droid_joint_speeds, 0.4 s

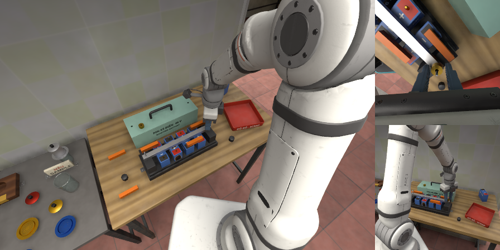R joints -20 13 126 0 41 -71, 435 139 858, 0 0 -100, 100 2 0, 29. Torso joints 387. Base. Head 8 53. Camera -3 161 1410, 60 9 -79, 14 -99 0

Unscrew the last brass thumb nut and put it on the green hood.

[-0.01, -0.01, 0.00, -0.02, 0.00, 2.08, 0.73, 0.000, 0.000, 0.000, 0.000, 0.00, 0.00]
